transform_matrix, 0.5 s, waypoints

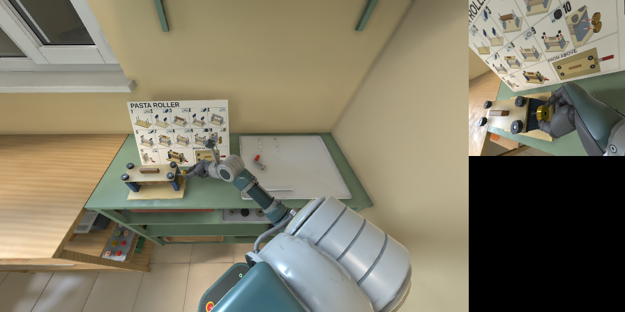R 507 -123 82, 38 84 -38, 68 -54 -50, 14, tips 13 27 124, 15 67 125, 7 45 63, -10 43 56, -22 42 51. Base. Head -39 50. Camera 111 -52 619, 50 -40 -77, -63 -78 0
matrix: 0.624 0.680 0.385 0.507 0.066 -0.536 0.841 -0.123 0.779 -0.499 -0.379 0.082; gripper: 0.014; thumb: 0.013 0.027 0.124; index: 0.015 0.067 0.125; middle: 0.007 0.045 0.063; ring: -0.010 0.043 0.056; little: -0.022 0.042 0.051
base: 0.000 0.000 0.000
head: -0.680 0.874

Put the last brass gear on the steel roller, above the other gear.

matrix: 0.623 0.680 0.385 0.514 0.066 -0.537 0.841 -0.114 0.779 -0.499 -0.380 0.083; gripper: 0.000; thumb: 0.016 0.044 0.120; index: 0.018 0.050 0.120; ring: -0.010 0.044 0.056; little: -0.021 0.042 0.051
